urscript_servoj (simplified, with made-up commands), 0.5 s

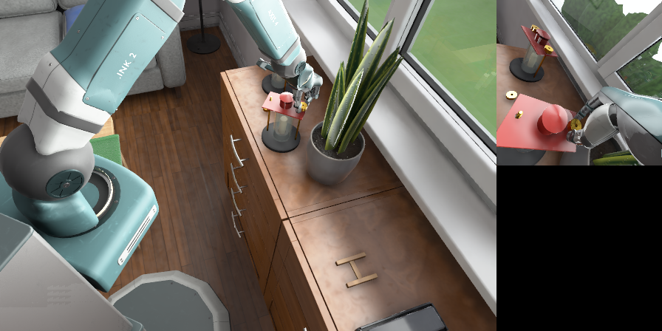R joints 27 43 103 -3 0, 618 -262 162, -1 0 -100, 89 -45 -1, 10, tips 13 28 125, 16 63 126, 7 44 70. Torso joints 763. Base. Camera -90 -353 810, 56 19 -80, 37 -93 3
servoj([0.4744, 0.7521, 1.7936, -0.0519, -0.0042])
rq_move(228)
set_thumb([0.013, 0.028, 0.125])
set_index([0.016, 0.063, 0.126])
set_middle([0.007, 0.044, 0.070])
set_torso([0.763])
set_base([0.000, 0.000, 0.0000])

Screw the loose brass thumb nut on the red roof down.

servoj([0.4764, 0.7525, 1.7926, -0.0513, -0.0050])
rq_move(219)
set_thumb([0.003, 0.028, 0.125])
set_index([0.027, 0.065, 0.126])
set_middle([0.007, 0.044, 0.069])
set_base([0.000, 0.000, -0.0001])
